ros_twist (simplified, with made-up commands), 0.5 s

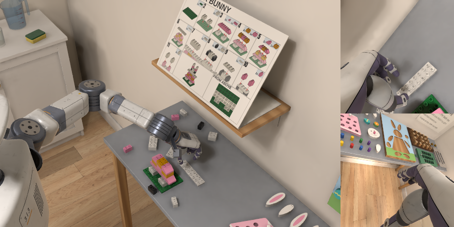R 444 -238 1027, 0 0 -100, 100 0 0, 96, tips 15 -12 123, 21 106 124, 4 106 125, -13 107 122, -28 104 102. L 569 333 877, -3 6 -100, -95 -31 1, 24, tips 15 -20 124, 15 -74 126, 6 -44 74, -10 -41 64, -21 -39 59. Base. Camera 449 -612 1944, 4 75 -66, 100 -6 0

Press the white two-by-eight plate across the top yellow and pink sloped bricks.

right_twist: {linear: {x: 0.000, y: 0.000, z: 0.000}, angular: {x: 0.00, y: 0.00, z: 0.00}}
right_gripper: {position: 0.096}
right_thumb: {thumb_x: 0.000, thumb_y: 0.000, thumb_z: 0.000}
right_index: {index_x: 0.000, index_y: 0.000, index_z: 0.000}
right_middle: {middle_x: 0.000, middle_y: 0.000, middle_z: 0.000}
right_ring: {ring_x: 0.000, ring_y: 0.000, ring_z: 0.000}
right_little: {little_x: 0.000, little_y: 0.000, little_z: 0.000}
left_twist: {linear: {x: 0.018, y: -0.002, z: -0.057}, angular: {x: -0.09, y: -0.03, z: -0.07}}
left_gripper: {position: 0.024}
left_thumb: {thumb_x: 0.000, thumb_y: 0.000, thumb_z: 0.000}
left_index: {index_x: 0.000, index_y: 0.000, index_z: 0.000}
left_middle: {middle_x: 0.000, middle_y: 0.000, middle_z: 0.000}
left_ring: {ring_x: 0.000, ring_y: 0.002, ring_z: 0.001}
left_little: {little_x: -0.001, little_y: 0.000, little_z: 0.003}
cmd_vel: {linear: {x: 0.000, y: 0.000}, angular: {z: 0.000}}
